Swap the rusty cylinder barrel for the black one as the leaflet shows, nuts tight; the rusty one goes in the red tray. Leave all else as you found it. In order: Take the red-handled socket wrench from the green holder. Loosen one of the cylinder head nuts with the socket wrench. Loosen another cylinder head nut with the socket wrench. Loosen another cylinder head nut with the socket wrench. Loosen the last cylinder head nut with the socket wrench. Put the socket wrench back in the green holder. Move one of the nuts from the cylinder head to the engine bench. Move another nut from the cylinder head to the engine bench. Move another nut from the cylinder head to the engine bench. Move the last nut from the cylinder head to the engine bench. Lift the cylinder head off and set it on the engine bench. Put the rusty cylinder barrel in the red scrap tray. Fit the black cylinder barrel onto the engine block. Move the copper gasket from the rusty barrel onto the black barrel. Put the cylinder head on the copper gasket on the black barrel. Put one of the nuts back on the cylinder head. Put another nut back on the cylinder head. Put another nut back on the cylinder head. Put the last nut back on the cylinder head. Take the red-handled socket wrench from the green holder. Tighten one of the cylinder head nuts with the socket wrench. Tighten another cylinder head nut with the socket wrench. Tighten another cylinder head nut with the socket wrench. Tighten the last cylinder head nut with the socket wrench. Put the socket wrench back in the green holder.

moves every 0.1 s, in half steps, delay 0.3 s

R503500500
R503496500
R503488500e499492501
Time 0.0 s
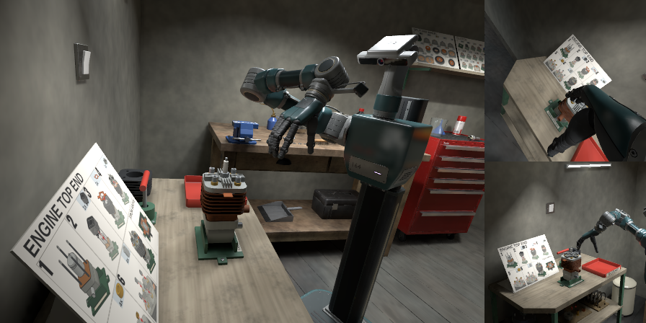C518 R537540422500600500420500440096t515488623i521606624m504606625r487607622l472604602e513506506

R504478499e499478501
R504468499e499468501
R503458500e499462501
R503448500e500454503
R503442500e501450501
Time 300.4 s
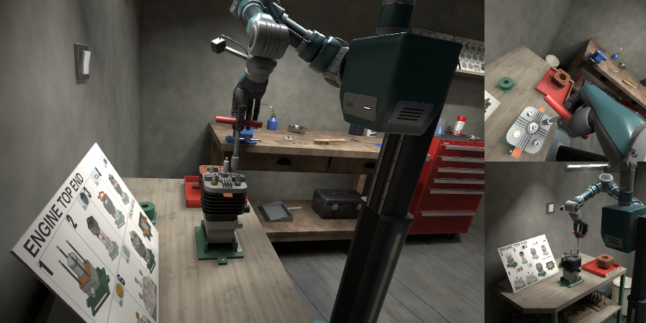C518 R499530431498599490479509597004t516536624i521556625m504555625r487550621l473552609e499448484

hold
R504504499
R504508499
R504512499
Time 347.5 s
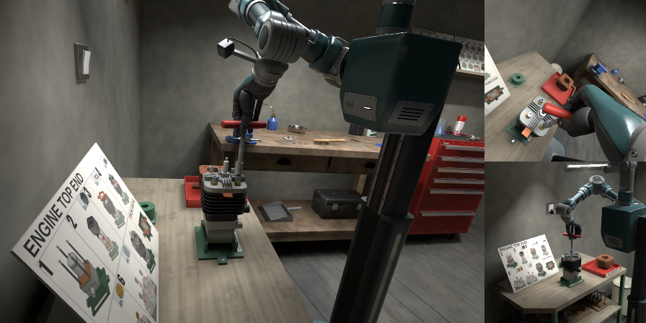C518 R501529416501600500469500595001t516537624i521548623m503557625r487556622l472568610e499451465

hold
R503500500
R503502500
R504502499
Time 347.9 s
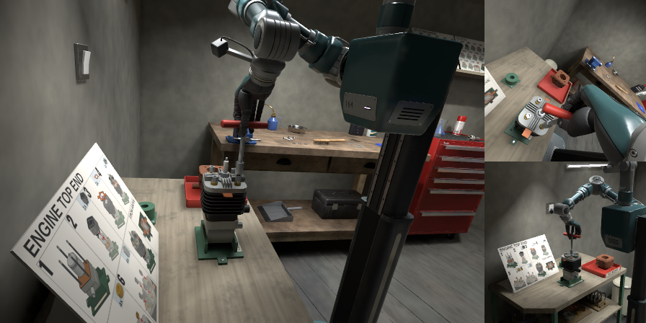C518 R501529416500600500475500597001t516537624i521548623m503557625r487556621l472568610e499451465

R503502497
R503504497
R503504500
R503504500
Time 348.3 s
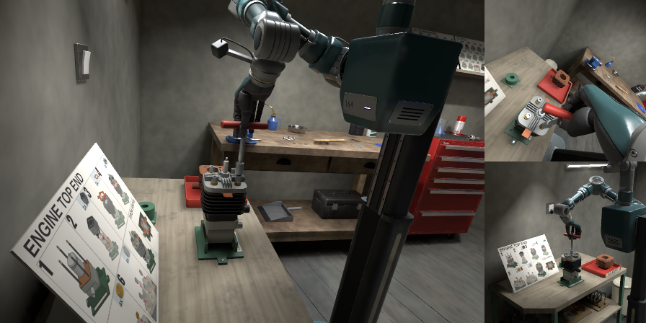C518 R501530416500600500475500597001t516537624i521548623m503557625r487556621l472568610e499451465

R503504500
R503504497
hold
hold
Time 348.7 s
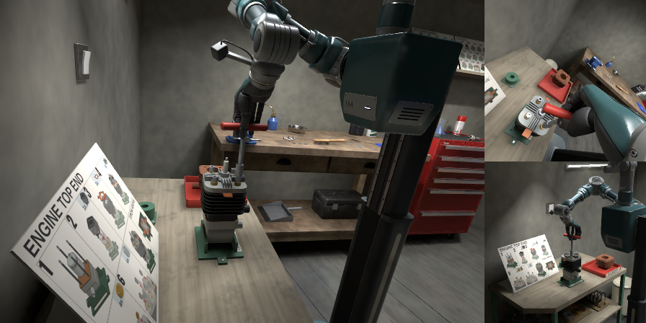C518 R501531416500600500475500597001t516537624i521548623m503557625r487556622l472568610e498452465

hold
R501502499500502500500
R501508499501504499500
R501512499
R501510499
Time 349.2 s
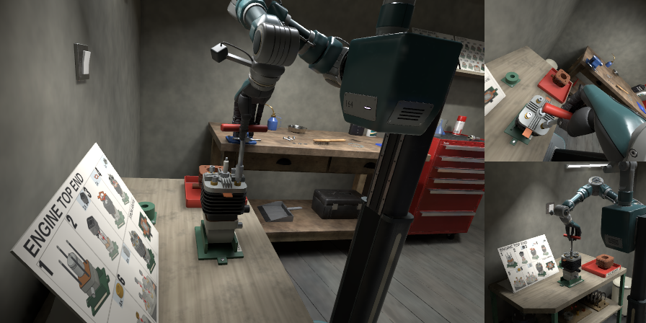C518 R501531416500600500475500597001t516537624i521548623m503557625r487556621l472568610e498452465

hold
R504500499
hold
hold
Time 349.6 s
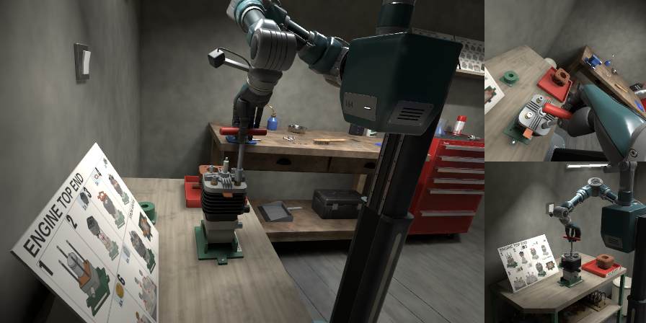C518 R501534416501600501476499597001t516537624i521548623m504557625r487556622l472568610e498454464

R501500499t498506498i499495498m501497499r500499500l501499500
Rt499502499i500498499m500499499l500499500
Rt500499500i500501500m500501500r500501500l500501500
Rt500499500m500502500r500502500l500502500
Rt500499500i500502500m500502500r500503500l500503500
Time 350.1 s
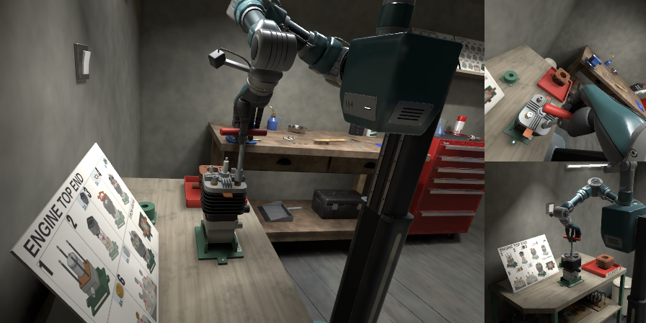C518 R501534416501600501476499597001t516536624i521548623m504557626r487556622l472568610e498454464

Rt500498500i500503500m500503500r500503500l500503500
Rt500495500i501509501m500505500r500506500l500506500
Rt500489500i500516502m500510500r500509500l500510500
Rt500487500i500519502m500513500r500512500l500512499
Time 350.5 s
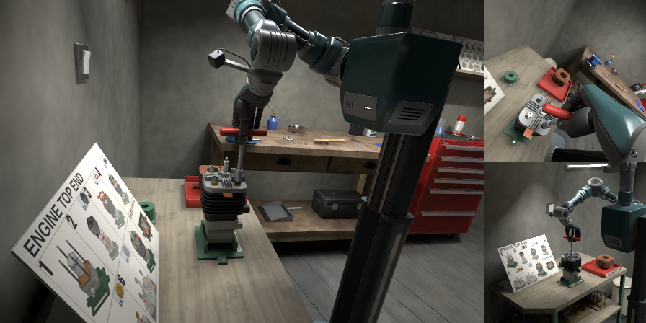C518 R501534416501600501476499597006t516534624i521551623m504559625r487559622l472571610e498454464

Ri499514501r500510500l500507499
Rt499495500l500501500
Rr500503500l500497500
Ri500501500l501496500
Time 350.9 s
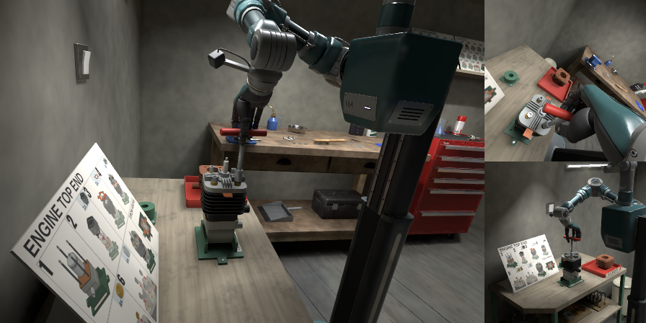C518 R501534416501600501476499597031t516523625i522568625m504571625r487569622l472582609e498454464

Ri500501500l501496500
R506496500494500497500l500496500
R513484507475498483500
R520472515454494467500
R524468522443492458500
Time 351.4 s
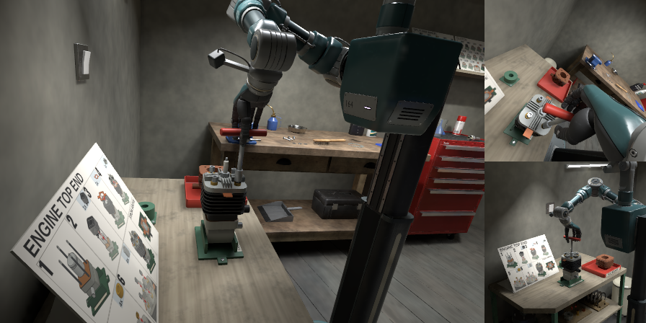C518 R501534416501600501476500597038t515520625i521573625m504574625r487574622l473579609e498454464

R524470522446494458500
R515480513465496472500
hold
hold
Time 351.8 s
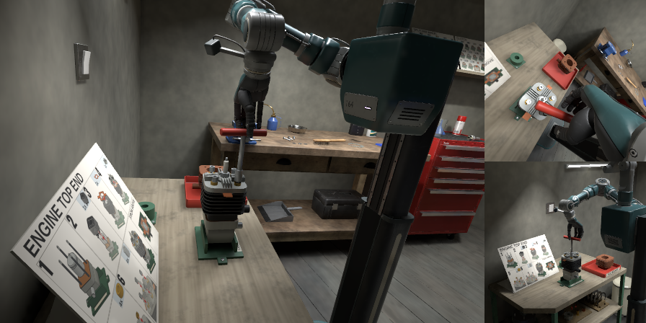C518 R505529418521594474476530592039t515520625i521573625m504574625r487574622l472576609e496456484

hold
R503500500500500500500
hold
R519500479500498500500e498492477
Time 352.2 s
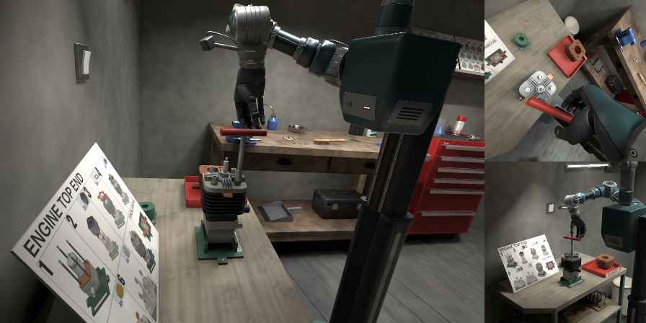C518 R507526419533586461479547586039t515520625i521573625m504574625r487574622l472576609e496460495

R549500436500494500500e493488429
R543500400501490501500
R494500384500488500500
R434500411500488500500
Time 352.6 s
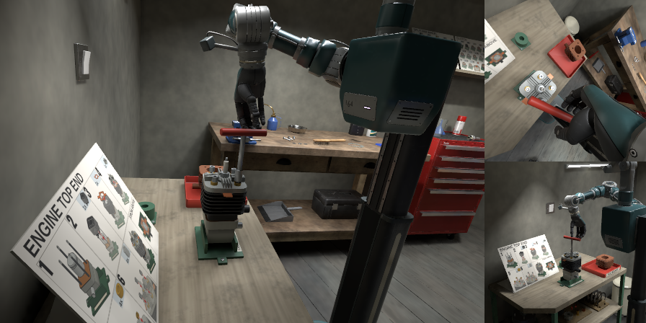C518 R509526417534586461478547586039t515520625i521573625m504574625r487574622l472576609e495458489

R392502465499488501500
R393502533499488501500
R423500590499490501500e498504579
R481498616499490501500e506494608
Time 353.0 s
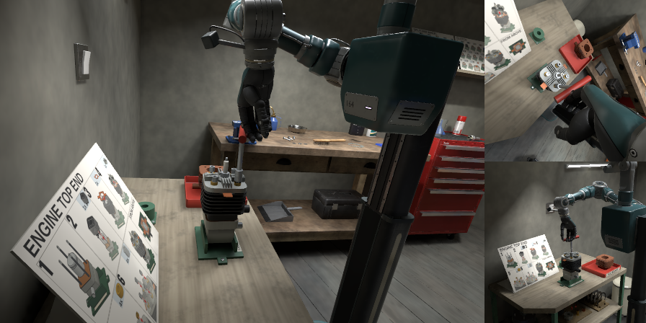C518 R507526397536586465472546584039t515520625i521573625m504574625r487574622l472576609e494460474

R546498611500488500500e513492609
R596500568500488500500e513492568
R621500508500488500500e504488504
R607500444503488500500
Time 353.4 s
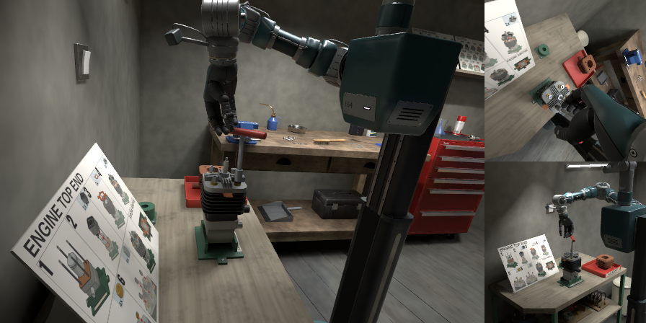C518 R493526414539586467465547581038t515520625i521573625m504574625r487573621l472576609e495461492

R566500395503488500500
R505502381501488499500
R443500400499488499500
R403500451497488500500
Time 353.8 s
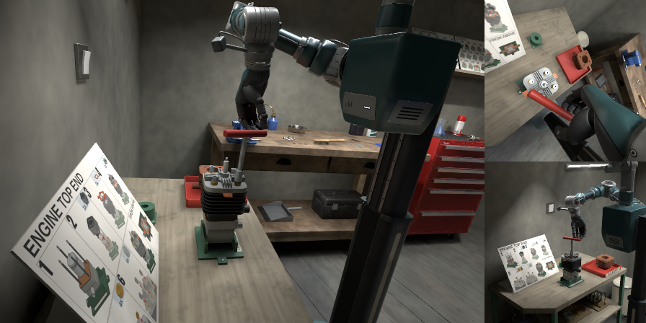C518 R512526416541586470458547578039t515520625i521574625m504574625r487574622l472576609e495458490

R388500516499490501500e497510520
R415500573499490501500e497502566
R462498614500488500500
R527498612500488500500
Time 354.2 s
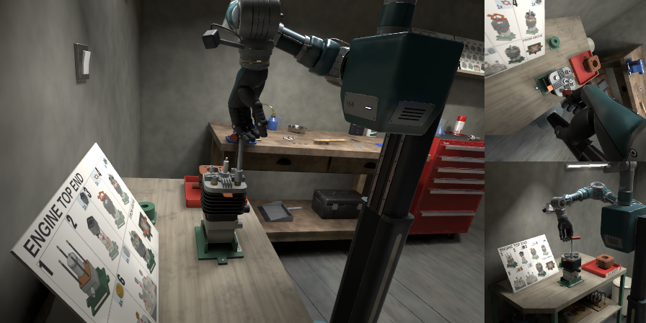C518 R502527397545586475451547573038t515520625i521573625m504573625r487574622l472576609e494461474

R586500584500488500500
R617500526500488500500
R617500463501488501500e498484452
R578500408503488500500e494486401
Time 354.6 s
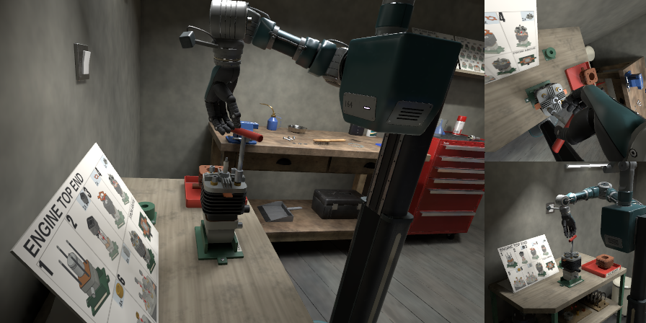C518 R497527418546586478446547569038t515520625i521573625m504574625r487574622l472576609e495461494

R524500380501488499500e495498382
R461500393499490499500
R409500434499490499500
R390502498500488500500
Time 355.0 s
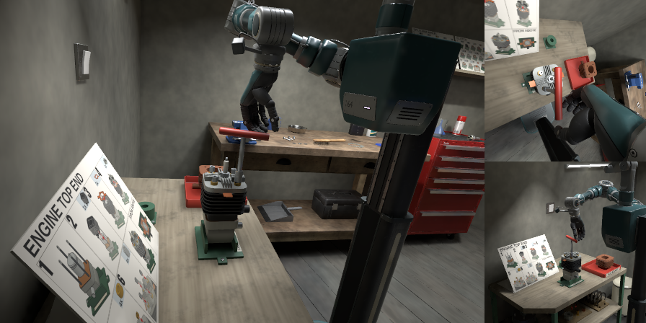C518 R516527413547586482440546565039t515520625i521574625m504574625r487574622l472576609e495458483

R400500560499488501500
R447500604499488501500
R510500620499488501500
R572500595499490501500e514488589
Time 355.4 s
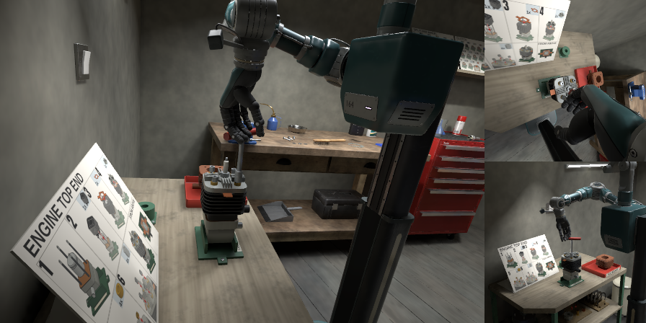C518 R499527400550586487434547559038t515520625i521573625m504573625r487574622l472576609e494462476

R612498545500490500500e511482537
R618498478503488500500
R594500418501488499500
R539502388501488499500
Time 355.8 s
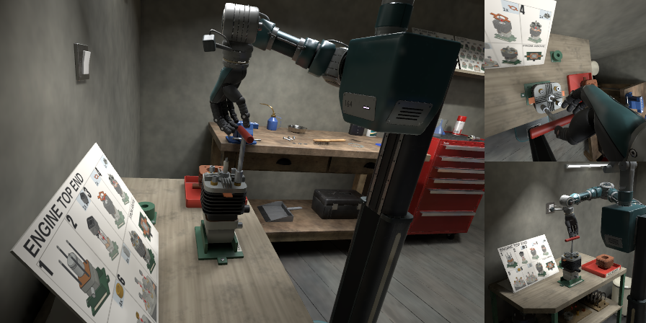C518 R500527420550586489430547554038t515520625i521573625m504574625r487574622l472576609e495461493

R477502386500488500500
R424500423500488500500
R392500479499490499500e497512497
R396500545497490500500
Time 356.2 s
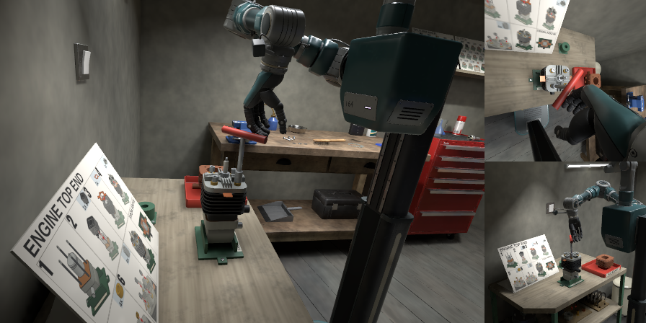C518 R518527408551586494426547548039t515520625i521574625m504574625r487574622l472576609e494459478

R430500598499488501500
R492500613499488501500
R557498597500488500500
R575502552497480517500
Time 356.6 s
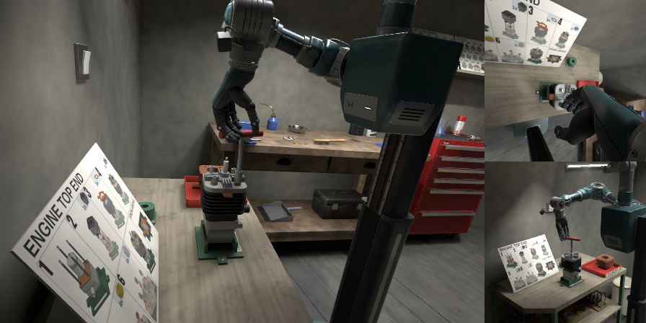C518 R498527404552586499422548541038t515520625i521573625m504574625r487573622l472576609e494461481

R544514502492466544500
R506524472487456565500
R491528464486452572500e502480465
R492522474488462556500e501486472
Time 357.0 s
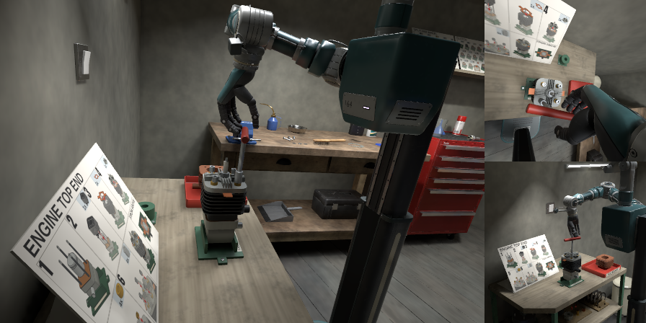C518 R505528422544590503414541529039t515520625i521573625m504574625r487574622l472576609e495459493

R499510487492480530500
R502502496
hold
hold
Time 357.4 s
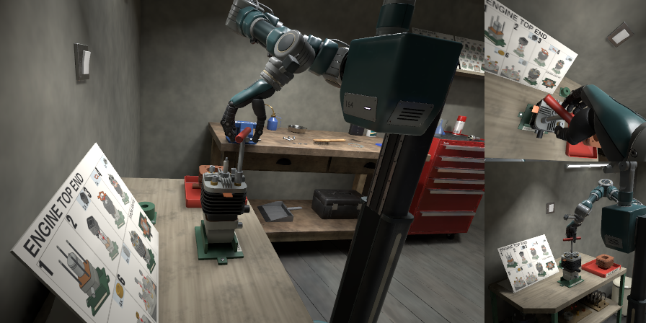C518 R502533416501600501400502499039t515520625i521573625m504574625r487574622l472576609e496456487

Rt500502500i500499500m500499500r500499500l500499500
Rt500506500i500495500m500495500r500495500l500495500
hold
Rt500505500i500495500m500495500r500495500l500495500
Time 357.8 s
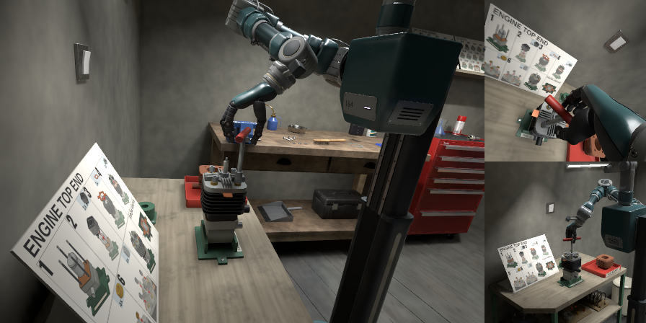C518 R502534415500600500400500499038t515520625i521573625m504574625r487574622l472576609e495456486

Rt500505500i500495500m500495500r500495500l500495500
Rt500505500i500495500m500495500r500495500l500495500
Rt500505500i500495500m500495500r500495500l500495500
Rt500505500i500495500m500495500r500495500l501495500
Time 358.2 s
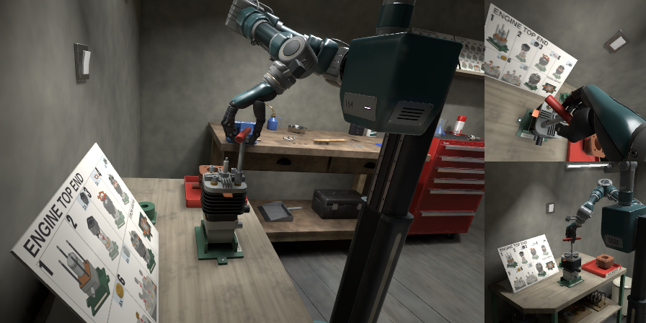C518 R502534415500600500400500499027t515526625i521568625m504568625r487568622l472570609e495456486

Rt500505500i500495500m500495500r500495500l501495500
Rt500505500i500495500m500494500r500495500l500495500
Rt500505500i500495500m500494500r500495500l500495500
Rt500505500i500495500m500494500r500495500l500495500
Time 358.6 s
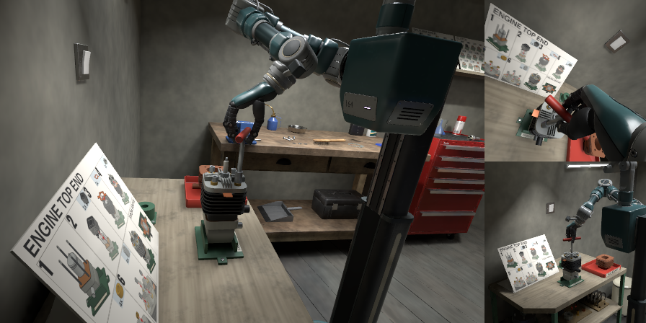C518 R502534415500600500400500499016t515532625i521562625m504563626r487563622l472564609e495456486

Rt500500499i500499500m500494500r500495500l500495500
Rt501511496i500495498m501498498r500494500l500495500
Rt502525490i499488495m501495496
Rt504535483i499483492m501493495
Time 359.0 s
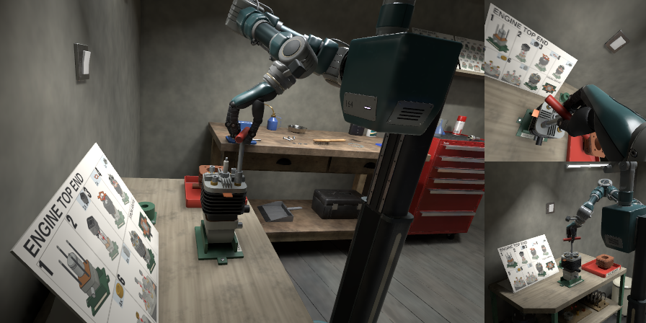C518 R502534415500600500400500499007t515535625i521557626m504556626r487556622l472558609e495456486

Rt504534482i499483492m500491495r501495498l501498499
Rt503533483l501497499
hold
Rt500532484m501496499
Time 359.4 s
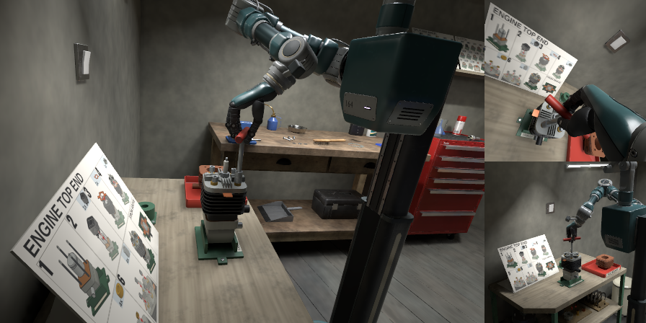C518 R502534416500600500400500499002t517538624i522555625m504555625r487552622l472554610e495457486

hold
hold
R501498499500516503500
R499498499500540503500
R497498497501566501500i495483492l501496499
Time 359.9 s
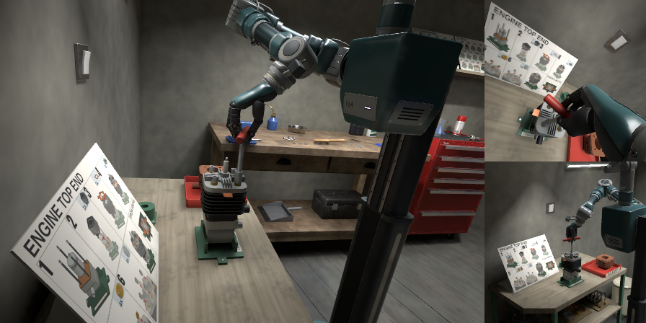C518 R502534416501600500400501499000t518538624i525555625m504552624r488550622l473554609e495457486

R497498497501586501500e506484428
R497498500501596504500e510480427
R497496500501600504500t498533483m500498499l502495498
R497496503503600503500e510492449
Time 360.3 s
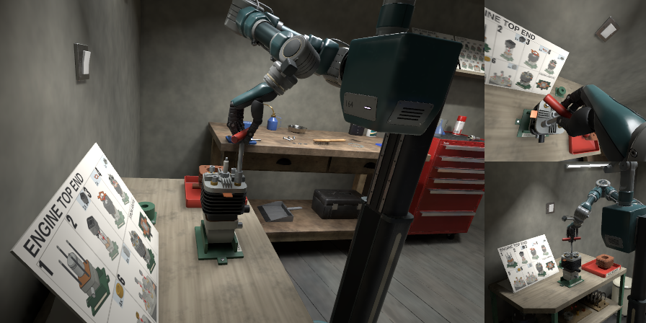C518 R502534416502600500405502531000t519538624i527554624m504551624r488550622l473555610e495457476

R494496503503600503500e511488459
R497496503501600504500
R500496503503602503500m500499499r501495497l502493497
R498496504503602503500
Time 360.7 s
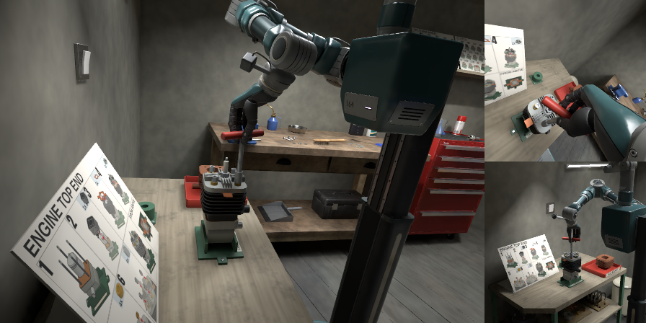C518 R502534416502600499447501585000t517536624i528552624m504551624r487551622l474557610e497455466

R499496501504602502500t501535483r501492496l503491497e494514506
R500496503504602502500
R501496501504604502500
R501496501504594502500t504535483r502489495l502488496
